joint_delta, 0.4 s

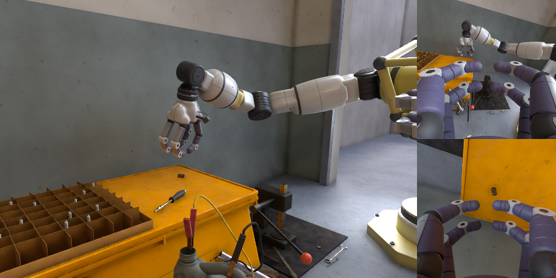R joints 91 42 -48 69 51 -111 -16, 939 -650 391, 3 -23 -97, 88 47 -8, 29, tips 29 -28 211, 29 26 211, -29 27 210, -29 -26 210. L joints 50 21 -8 121 -80 75 -111, 667 66 621, 5 -100 -7, -98 -6 18, 26, tips 29 29 210, 29 -23 209, -29 -23 209, -29 23 209. Torso joints 75. Camera 1464 440 675, -51 -84 -18, -85 52 1

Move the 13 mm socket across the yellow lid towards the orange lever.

R526439450367476521377500t500501500i500501500m500500500r500499500 L499500501501500499500499t500497501i500498501m500498501r500502501
